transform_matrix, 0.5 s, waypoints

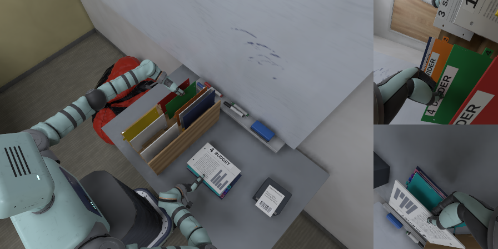R 478 -194 831, 99 -1 10, 10 -2 -99, 0, tips 14 33 104, 18 43 106, 2 44 105. L 685 167 918, 40 -31 -86, 0 94 -34, 0, tips 12 -34 104, 16 -43 104, 4 -45 105. Base. Camera 308 -381 1872, 26 37 -89, 73 -68 -8
right matrix: -0.016 0.100 0.995 0.478 -1.000 -0.024 -0.014 -0.194 0.023 -0.995 0.100 0.831; gripper: 0.000; thumb: 0.014 0.033 0.104; index: 0.018 0.043 0.106; middle: 0.002 0.044 0.105
left matrix: -0.917 0.004 0.399 0.685 -0.130 0.942 -0.309 0.167 -0.377 -0.335 -0.864 0.918; gripper: 0.000; thumb: 0.012 -0.034 0.104; index: 0.016 -0.043 0.104; middle: 0.004 -0.045 0.105
base: 0.000 0.000 0.000

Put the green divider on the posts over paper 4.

right matrix: 0.023 0.112 0.993 0.478 -0.999 -0.045 0.028 -0.194 0.047 -0.993 0.111 0.828; thumb: 0.018 0.064 0.088; index: 0.015 0.020 0.093; middle: 0.004 0.039 0.102
left matrix: -0.917 0.006 0.400 0.685 -0.010 0.999 -0.037 0.166 -0.400 -0.038 -0.916 1.005; thumb: 0.015 -0.048 0.098; index: 0.016 -0.034 0.100; middle: 0.004 -0.038 0.102
